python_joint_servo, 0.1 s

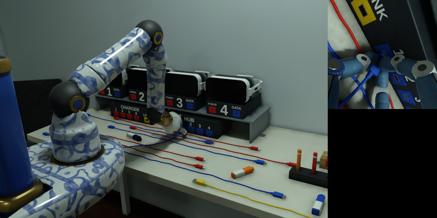R joints 14 58 14 116 -9 -48 47, 642 20 32, 83 13 -55, 40 -81 42, 8, tips 0 -15 146, 3 2 141, -15 8 146. Torso joints 574. Base. Camera -520 -771 612, 75 57 -33, 58 -81 -6
arm.servo_j([0.252, 1.016, 0.241, 2.033, -0.151, -0.841, 0.826])
arm.gripper.move(0.008)
arm.move_thumb(0.000, -0.015, 0.146)
arm.move_index(0.003, 0.002, 0.141)
arm.move_middle(-0.015, 0.008, 0.146)
torso.move(0.574)
base.move(0.000, 0.000, 0.000)

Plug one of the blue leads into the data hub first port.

arm.servo_j([0.169, 1.023, 0.236, 2.024, 0.064, -0.883, 0.796])
arm.gripper.move(0.000)
arm.move_thumb(0.000, -0.003, 0.140)
arm.move_index(-0.003, -0.001, 0.138)
arm.move_middle(-0.001, -0.004, 0.138)
